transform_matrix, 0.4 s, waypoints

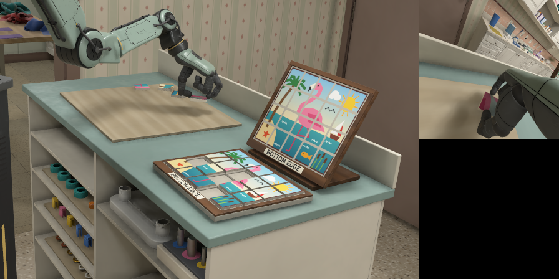R 695 -203 58, 0 0 -100, 35 -94 0, 27, tips 22 25 129, 22 87 131, 8 54 76, -14 52 68. Base. Camera -1005 -925 611, 87 35 -35, 39 -92 7
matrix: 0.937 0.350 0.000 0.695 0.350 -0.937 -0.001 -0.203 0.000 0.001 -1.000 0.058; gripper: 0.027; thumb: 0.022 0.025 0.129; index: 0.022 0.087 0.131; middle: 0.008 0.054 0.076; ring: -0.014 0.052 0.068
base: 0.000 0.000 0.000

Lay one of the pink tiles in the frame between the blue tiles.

matrix: 0.693 0.721 0.001 0.608 0.721 -0.693 0.001 -0.264 0.001 0.000 -1.000 0.058; gripper: 0.012; thumb: 0.022 0.036 0.126; index: 0.024 0.075 0.127
